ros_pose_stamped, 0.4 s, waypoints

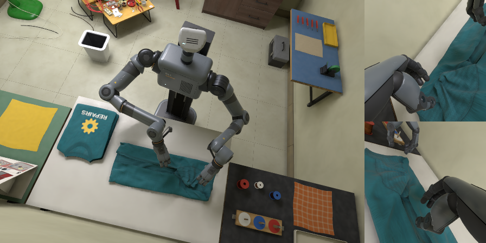R 528 88 128, 8 8 -99, 73 68 11, 31, tips 17 23 123, 26 71 125, 6 71 125, -15 70 121. L 537 328 129, 8 -3 -100, -95 29 -9, 37, tips 17 -20 124, 26 -73 124, 6 -74 124, -15 -74 121. Base. Camera 781 128 1324, -40 -2 -92, -35 93 13
right_pose: {position: {x: 0.5283, y: 0.0880, z: 0.1276}, orientation: {x: 0.398, y: 0.916, z: 0.053, w: 0.020}}
right_gripper: {position: 0.0312}
right_thumb: {thumb_x: 0.0173, thumb_y: 0.0231, thumb_z: 0.1233}
right_index: {index_x: 0.0257, index_y: 0.0706, index_z: 0.1247}
right_middle: {middle_x: 0.0056, middle_y: 0.0710, middle_z: 0.1247}
right_ring: {ring_x: -0.0147, ring_y: 0.0704, ring_z: 0.1212}
left_pose: {position: {x: 0.5370, y: 0.3279, z: 0.1293}, orientation: {x: -0.595, y: 0.802, z: -0.035, w: 0.024}}
left_gripper: {position: 0.0365}
left_thumb: {thumb_x: 0.0170, thumb_y: -0.0202, thumb_z: 0.1235}
left_index: {index_x: 0.0259, index_y: -0.0729, index_z: 0.1244}
left_middle: {middle_x: 0.0056, middle_y: -0.0736, middle_z: 0.1245}
left_ring: {ring_x: -0.0150, ring_y: -0.0735, ring_z: 0.1206}
base: {forward: 0.0000, left: 0.0000, turn_left: 0.000}

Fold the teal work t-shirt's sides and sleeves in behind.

right_pose: {position: {x: 0.5284, y: 0.0880, z: 0.1276}, orientation: {x: 0.398, y: 0.916, z: 0.053, w: 0.021}}
right_thumb: {thumb_x: 0.0170, thumb_y: 0.0224, thumb_z: 0.1231}
right_index: {index_x: 0.0258, index_y: 0.0710, index_z: 0.1246}
right_middle: {middle_x: 0.0056, middle_y: 0.0711, middle_z: 0.1244}
right_ring: {ring_x: -0.0142, ring_y: 0.0707, ring_z: 0.1212}
left_pose: {position: {x: 0.5208, y: 0.3304, z: 0.1323}, orientation: {x: -0.595, y: 0.802, z: -0.045, w: 0.033}}
left_gripper: {position: 0.0364}
left_thumb: {thumb_x: 0.0169, thumb_y: -0.0195, thumb_z: 0.1236}
left_index: {index_x: 0.0260, index_y: -0.0728, index_z: 0.1244}
left_middle: {middle_x: 0.0056, middle_y: -0.0737, middle_z: 0.1245}
left_ring: {ring_x: -0.0151, ring_y: -0.0736, ring_z: 0.1206}
